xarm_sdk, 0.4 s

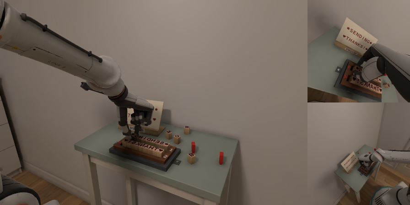R 482 183 873, 0 0 -100, 97 26 0, 7, tips 21 47 177, 22 87 178, 9 64 89, -15 61 80, -31 59 73. Base. Camera 115 -397 1238, 60 73 -33, 77 -64 -3
arm.set_servo_cartesian([481.8, 182.8, 872.6, -179.7, 0.1, 105.1])
arm.set_gripper_position(43)
arm.move_thumb(21.5, 47.1, 176.6)
arm.move_index(22.5, 86.5, 177.9)
arm.move_middle(9.5, 64.2, 89.4)
arm.move_ring(-14.7, 61.1, 79.8)
arm.move_little(-31.2, 59.1, 72.6)
base.move(0.0, 0.0, 0.0)

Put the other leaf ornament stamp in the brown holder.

arm.set_servo_cartesian([483.7, 183.6, 877.3, -179.7, 0.1, 105.1])
arm.set_gripper_position(78)
arm.move_thumb(21.4, 42.4, 176.7)
arm.move_index(21.2, 90.8, 178.1)
arm.move_middle(9.3, 63.3, 89.9)
arm.move_ring(-15.0, 61.5, 79.5)
arm.move_little(-30.6, 59.0, 72.6)
